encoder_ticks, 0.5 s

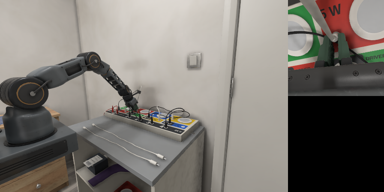R joints -11 61 70 -26 18 39, 718 106 847, 55 -3 -84, -8 -100 -2, 12. Torso joints 512. Base. Camera -14 -639 1140, 74 65 -18, 66 -75 -3
1918,2742,2847,1751,2255,2492,12,512,0,0,2048

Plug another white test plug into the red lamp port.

1919,2774,2824,1761,2256,2483,0,511,0,0,2048
